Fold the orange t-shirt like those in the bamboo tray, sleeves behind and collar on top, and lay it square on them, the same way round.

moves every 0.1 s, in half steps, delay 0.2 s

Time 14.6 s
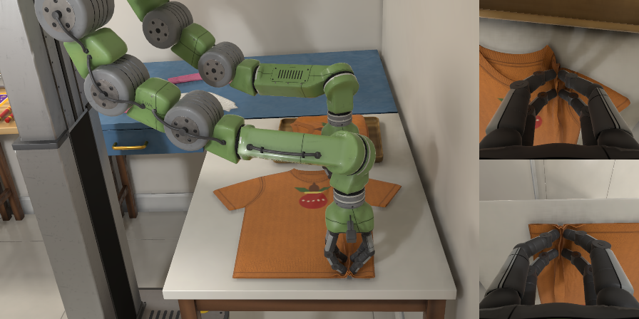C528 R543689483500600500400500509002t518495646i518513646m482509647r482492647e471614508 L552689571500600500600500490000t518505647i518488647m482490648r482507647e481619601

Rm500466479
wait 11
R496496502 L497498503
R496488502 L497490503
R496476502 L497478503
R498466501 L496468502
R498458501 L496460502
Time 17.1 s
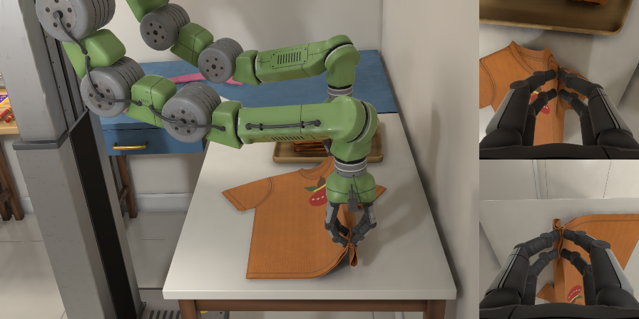C528 R544670482500600500400500509002t518495646i518513646m482508647r482492647e471608508 L553670571500600500600500490000t518505647i518488647m482490648r482507647e482615601

R504458500 L505458502
R504460500 L505460502
R504464500 L503466501
R504472500 L503474501
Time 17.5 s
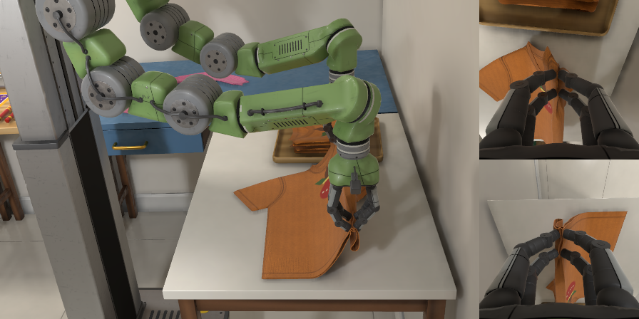C528 R545662482500600500400500509002t518495646i518513646m482508647r482492647e472605507 L554662571501600500600499490000t518505647i518488647m482490648r482507647e483612601

R503480501 L501480502
L499488503
hold
hold
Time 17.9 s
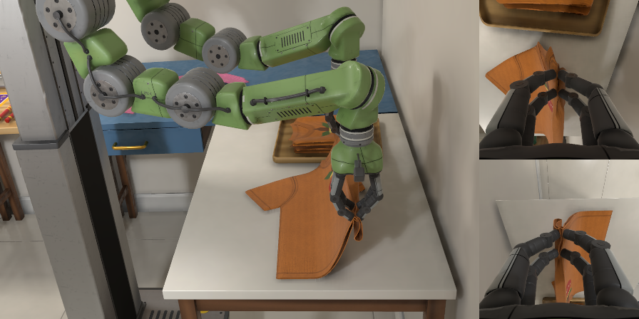C528 R547656482500600500400500509002t518495646i518513646m482508647r482492647e474601507 L555656571500600500600500490000t518505647i518488647m482490648r482507647e485609600

R498496501
hold
hold
hold
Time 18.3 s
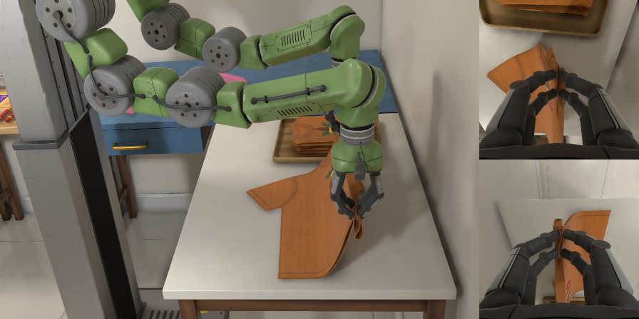C528 R547655482500600500400500509002t518495646i518513646m482508647r482492647e474601507 L555656571500600500600500490000t518505647i518488647m482490648r482507647e485609600

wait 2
R499490503 L501490502
R501482502 L503480501
R504472500 L505472502
R507464501 L508466503
R509456500 L509458500
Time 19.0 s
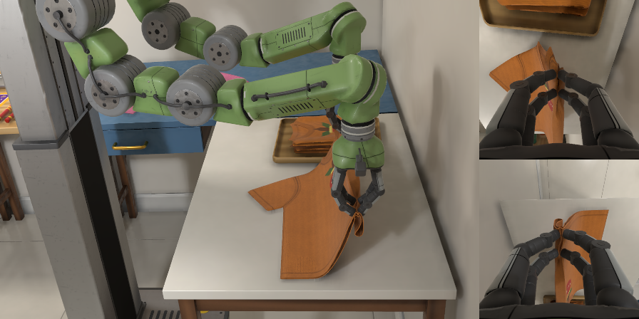C528 R547653482500600500400500509002t518495646i518513646m482508647r482492647e474600507 L556653571500600500600500490000t518505647i518488647m482490648r482507647e485608600

R511452500 L510454502
R511452500 L510452502
R510452502 L509452500
R510452502 L511452500
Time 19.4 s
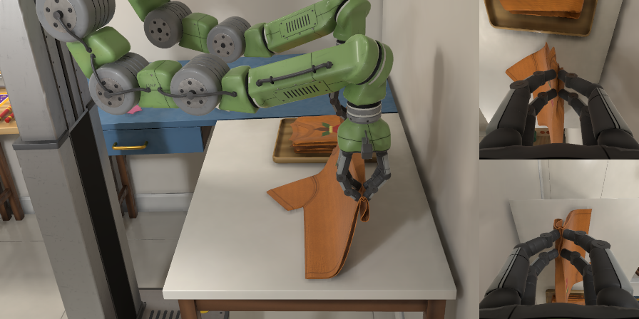C528 R550644481500600500400500509002t518495646i518513646m482508647r482492647e477595506 L558644571500600500600500490000t518505647i518488647m482490648r482507647e488602599

R509452500 L512452502
R509454500 L510452502
R511454500 L510452502
R512452502 L509454500
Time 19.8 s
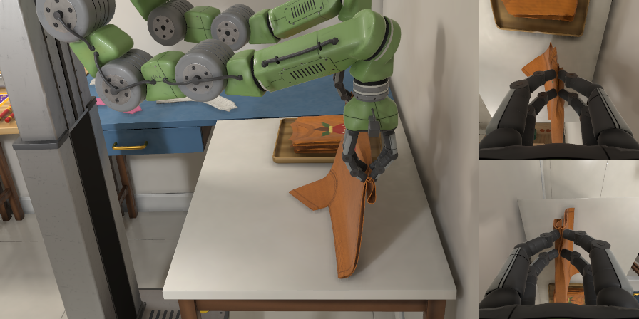C528 R553633481500600500400500509002t518495646i518513646m482508647r482492647e481586505 L562632570500600500600500490000t518505647i518488647m482490648r482507647e493593598

R509452500 L509452500
R509452500 L509452500
R509452500 L510452502
R509452500 L510452502
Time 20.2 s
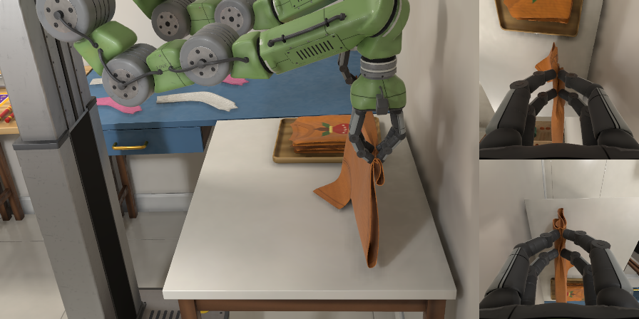C528 R556623481500600500400500509002t518495646i518513646m482508647r482492647e484578504 L564623570500600500600500490000t518505647i518488647m482490648r482507647e496584597

R509452500 L510452502
R510452502 L509452500
R510452502 L509454500
R507454501e520474496 L507458501
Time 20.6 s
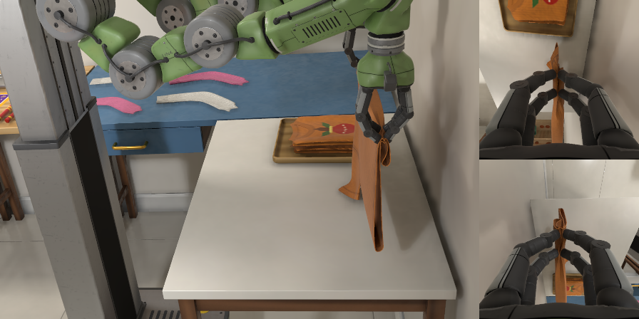C528 R559614481500600500400500509002t518495646i518513646m482508647r482492647e486571504 L567614570500600500600500490000t518505647i518488647m482490648r482507647e498577597

R506460499e520482496 L505460502
R504470500 L503468503
R501478502 L502478504
R497488503 L500488504
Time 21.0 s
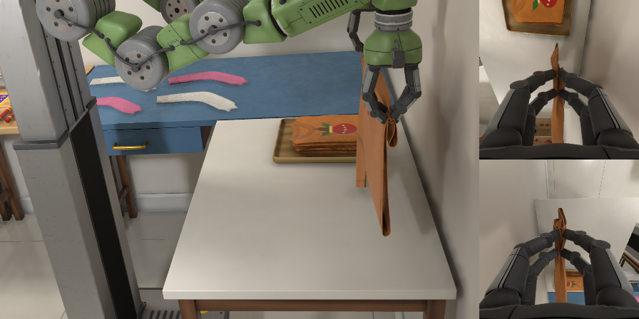C528 R561604480500600500400500509002t518495646i518513646m482508647r482492647e490564503 L569604569500600500600500490000t518505647i518488647m482490648r482507647e501567596

L497494503
R497498503
hold
hold
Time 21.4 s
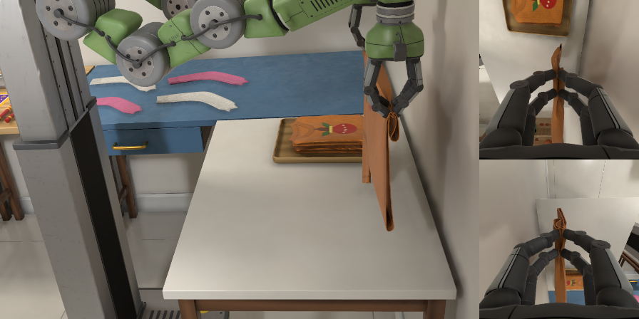C528 R562603480500600500400500509002t518495646i518513646m482508647r482492647e490563503 L570603569500600500600500490000t518505647i518488647m482490648r482507647e501566596

hold
R494498502
L495498504
hold
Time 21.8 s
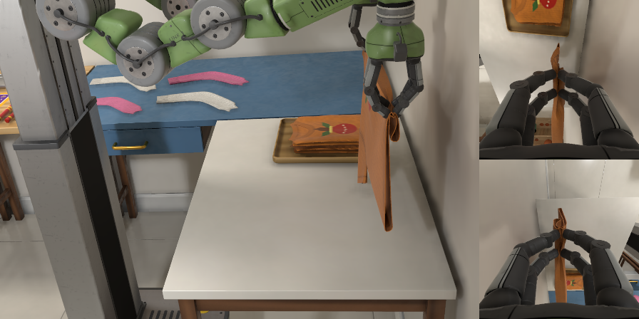C528 R562603480500600500400500509002t518495646i518513646m482508647r482492647e490563503 L570603569500600500600500490000t518505647i518488647m482490648r482507647e501566596

hold
hold
hold
hold
hold
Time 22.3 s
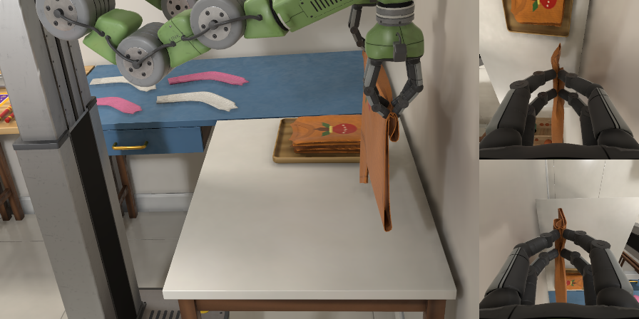C528 R561603480500600500400500509002t518495646i518513646m482508647r482492647e490563503 L570603569500600500600500490000t518505647i518488647m482490648r482507647e501566596

hold
Re506508499
hold
hold
R501496502 L500496504
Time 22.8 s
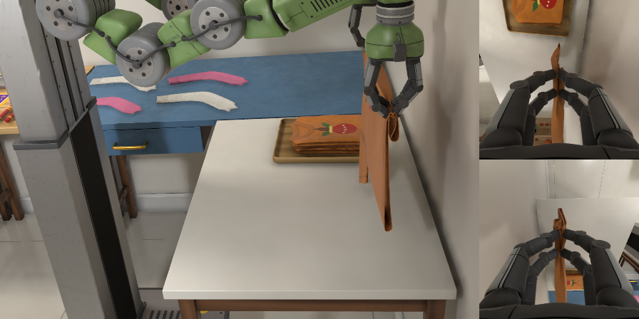C528 R561603480500600500400500509002t518495646i518513646m482508647r482492647e491564503 L570603569500600500600500490000t518505647i518488647m482490648r482507647e501566596

R505498502 L505498502
R512496502 L512498502
R516496502 L516498502
R518498501 L518498501
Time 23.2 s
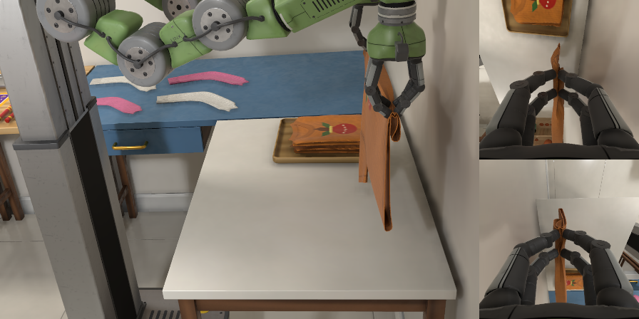C528 R563603480500600500400500509002t518495646i518513646m482508647r482492647e492563503 L571603569500600500600500490000t518505647i518488647m482490648r482507647e503565596

R516496502 L516496502
R512496502e518500496 L511496504
R503496503 L503496503
R491500504 L491500504
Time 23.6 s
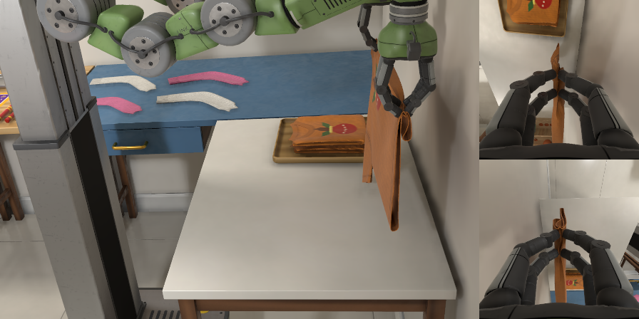C528 R568603480500600500400500509002t518495646i518513646m482508647r482492647e496561502 L576603569500600500600500490000t518505647i518488647m482490648r482507647e506562595

R480502504 L480502504
R469508505 L470510506
R465512504 L466512506
R461516506 L461516506
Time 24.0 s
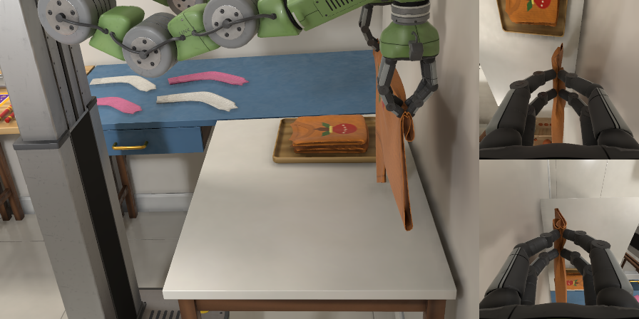C528 R566603480500600500400500509002t518495646i518513646m482508647r482492647e494564502 L574603569500600500600500490000t518505647i518488647m482490648r482507647e504565595

R459518507 L459520507
R459520505 L459522507
R461522506 L459522507
R463522505 L461522506
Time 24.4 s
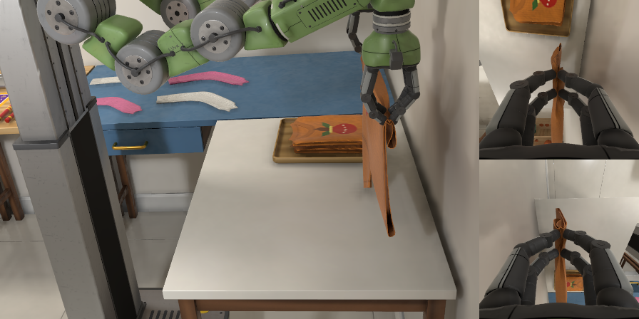C528 R558607481501600500400501509002t518495646i518513646m482508647r482492647e487571504 L567607570501600500600499490000t518505647i518488647m482490648r482507647e497572597

R463524505 L463524505e473512507
R463526505 L464526507e473512507
R463526505 L464528507e473518507
R465528504e472522506 L466528506e473520507
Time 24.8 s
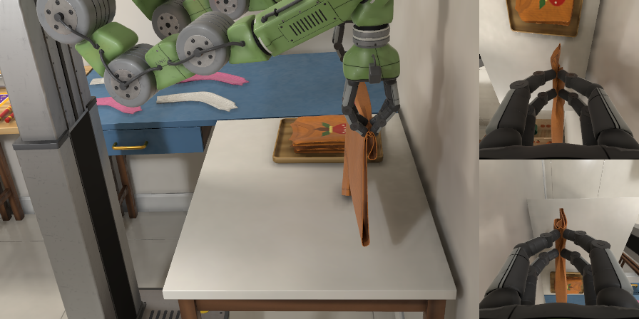C528 R552612481500600500400500509002t518495646i518513646m482508647r482492647e482575505 L560612570501600500600499490000t518505647i518488647m482490648r482507647e492576598

R467526505500500500500e473518507 L466526506e475522509
R466528506e470520506 L466530506500500500500e473526507
R467528505500500500500e472526506 L467530504e475526507
R467528504499500498500e474528505 L469528503499500498500e475524507
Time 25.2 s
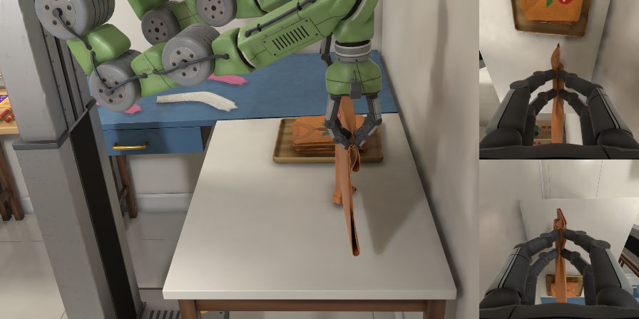C528 R543619482501600500400501509002t518495646i518513646m482508647r482492647e473582507 L552619572501600500600499490000t518505647i518488647m482490648r482507647e483582601

R467530504e470524506 L467530505e473524507
R469530503e471518508 L467530505e473528507
R469530505500500500500e488506503 L467530505e476534506
R467528505e488500503 L467530505502500499500e475534507
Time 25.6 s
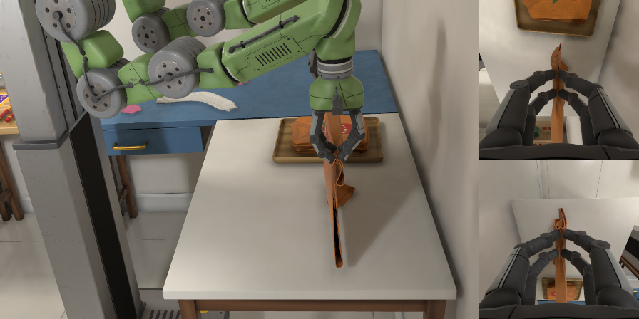C528 R537625483502600500400502509002t518495646i518513646m482508647r482492647e467587508 L546625572502600500600498490000t518505647i518488647m482490648r482507647e477587602

R466528506499500498500e486498504 L467528505501500497500e471530508
R465528504498500496500 L467528505
R465528504 L466528506499500498500
R465528504500500496500 L467528505
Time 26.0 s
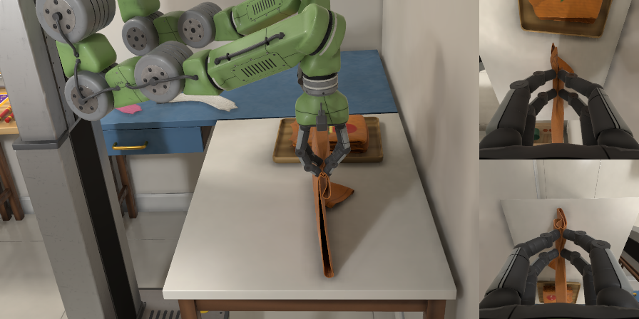C528 R531632483502600500400502509002t518495646i518513646m482508647r482492647e460588510 L539632573503600500599497490000t518505647i518488647m482490648r482507647e471594604

R467528504 L467530504499500498500
R467528504499500498500 L467530504
R467530505 L467530505501500497500
R467528505499500498500 L467528505
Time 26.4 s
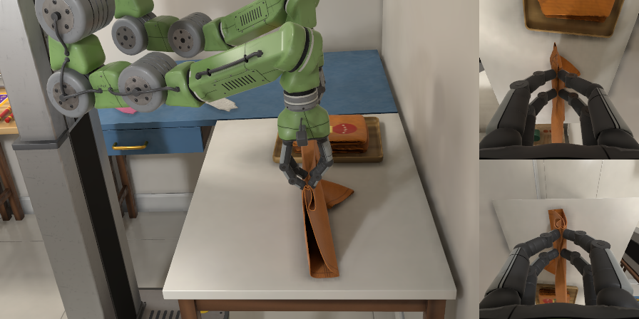C528 R523639484505600500401505509001t518495646i518512646m482508647r482492647e449596513 L531640573505600499599495490000t518505647i518488647m482490648r482507647e462602607

R467528504 L466528506499500498500
R465528504501500497500 L465528504499500498500
R465528504 L467528504499500498500
R467528504499500498500 L467528504501500497500
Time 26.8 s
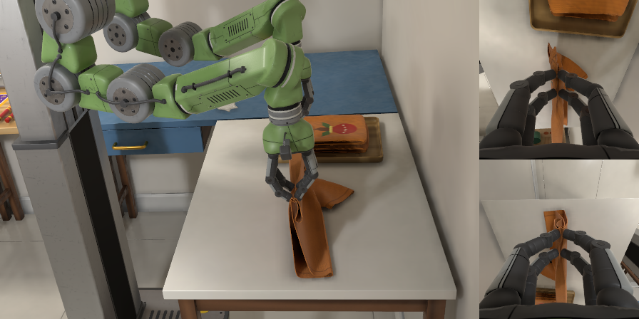C528 R516646485507600500401507509001t518495646i518512646m482508647r482492647e442602516 L524646574507600499599493490000t518505647i518488647m482490648r482507647e455608610

R467528504499500498500 L467528505501500497500
R467526505499500498500 L467528505499500498500
R467528504499502498500 L467528504498500496500
R467528504498500496500 L465528504
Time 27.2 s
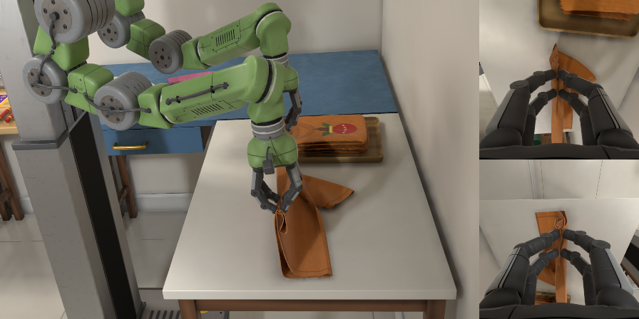C528 R510652486508600500401508509001t518495646i518512646m482508647r482492647e436605518 L518652575508600500599492490000t518505647i518488647m482490648r482507647e449612612

R465528504 L466528506499500498500
R465528504501500497500 L466530506499500498500
R467528504 L467528504501500497500
R498502501501500502500 L500500500500500500500
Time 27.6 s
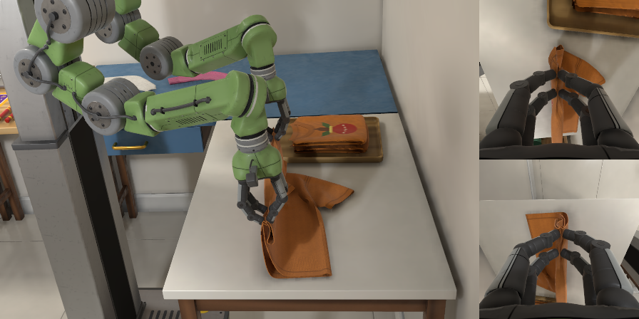C528 R502658486511599499401511509001t518495646i518512646m482508647r482492647e428609521 L510659576510599499599489490000t518505647i518488647m482490648r482507647e441617617

hold
hold
hold
hold
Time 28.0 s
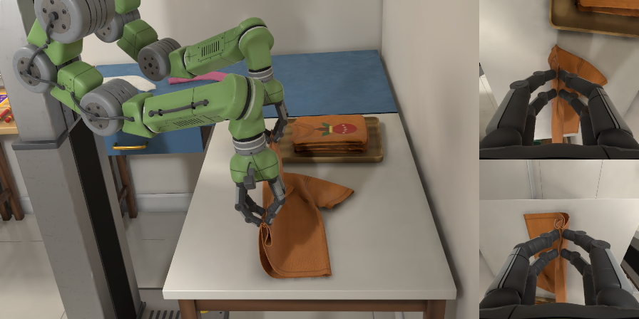C528 R503659486510599499401511509001t518495646i518512646m482508647r482492647e428609521 L511659575511599499599489490000t518505647i518488647m482490648r482507647e441617616

hold
hold
hold
hold
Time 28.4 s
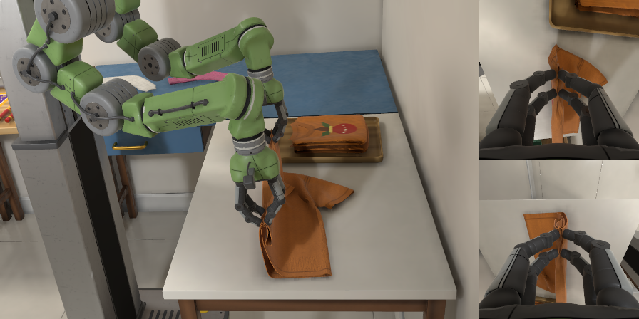C528 R502658486510599499401511509001t518495646i518512646m482508647r482492647e428609521 L510659575511599499599489490000t518505647i518488647m482490648r482507647e441617616

hold
hold
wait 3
R499498503 L500500504
R501498506 L501500508 B499497500
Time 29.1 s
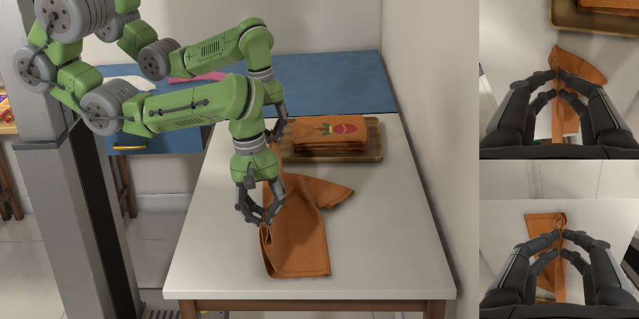C528 R503658486510599499401510509001t518495646i518512646m482508647r482492647e428609521 L511659575511599499599489490000t518505647i518488647m482490648r482507647e441617616

R503498512 L503498512 B498495500
R503500512 L502498510 B498494500
R497498499 L497498499 B500500500
R496498495
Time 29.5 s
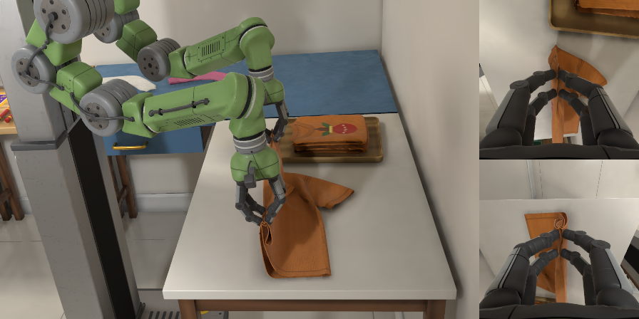C528 R503658486511599499401511509001t518495646i518512646m482508647r482492647e427609520 L511659576511599499599489490000t518505647i518488647m482490648r482507647e440617615

hold
hold
hold
hold
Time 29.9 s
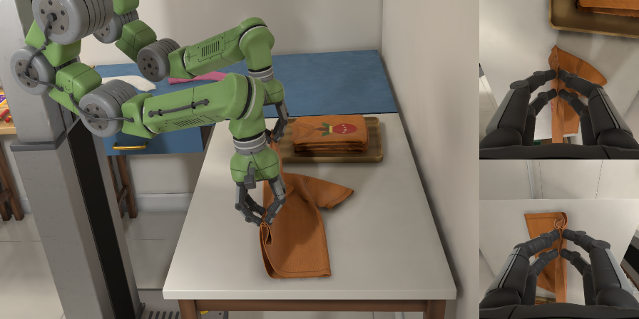C528 R503658487510599499401510509001t518495646i518512646m482508647r482492647e428609520 L511659576511599499599489490000t518505647i518488647m482490648r482507647e441617616

hold
hold
hold
hold
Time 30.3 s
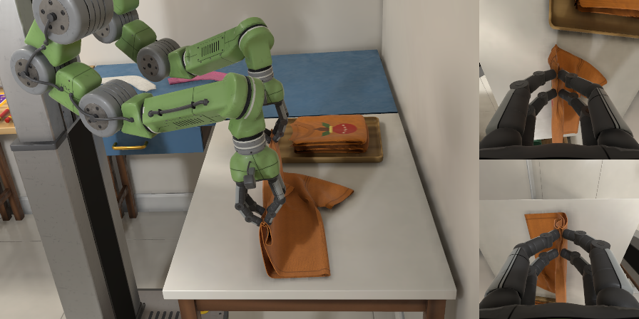C528 R503658486511599499401511509001t518495646i518512646m482508647r482492647e428609520 L511659576511599499599489490000t518505647i518488647m482490648r482507647e441617616

hold
hold
hold
hold
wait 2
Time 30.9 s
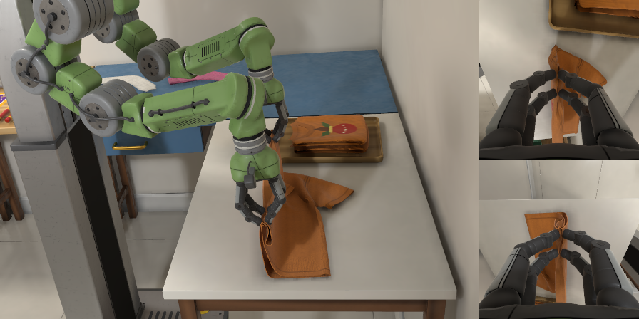C528 R503658486510599499401510509001t518495646i518512646m482508647r482492647e428609520 L511659576511599499599489490000t518505647i518488647m482490648r482507647e441617616

hold
hold
Re502510499 Le500498500
hold
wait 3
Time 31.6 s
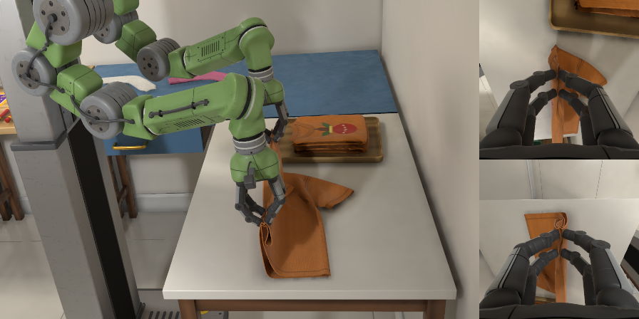C528 R503658486510599499401511509001t518495646i518512646m482508647r482492647e428610520 L511659576511599499599489490000t518505647i518488647m482490648r482507647e441617616

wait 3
R504494500 L504494500
R511488500 L511488500
R517482499e524504490 L519482498501500502500
R523480499501502502500e529508487 L523478499
R525478498e533506486 L526476500e515490494
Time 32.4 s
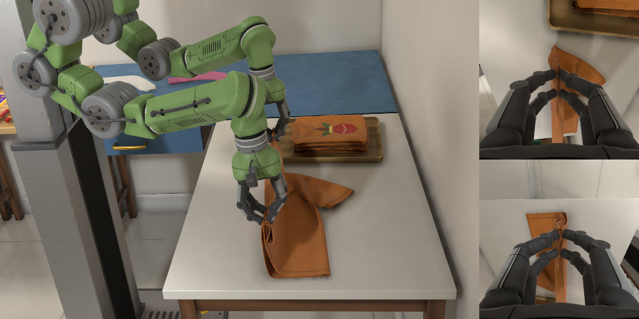C528 R504657486510599499401510509001t518495646i518512646m482508647r482492647e431610519 L513657576510599499599489490000t518505647i518488647m482490648r482507647e444616614

R523478499e532502488 L526478500501500502500e526480489
R517482499498500501500e525500491 L522480499
R513486499498500501500e519500494 L513486501
Re511500495 L504492500
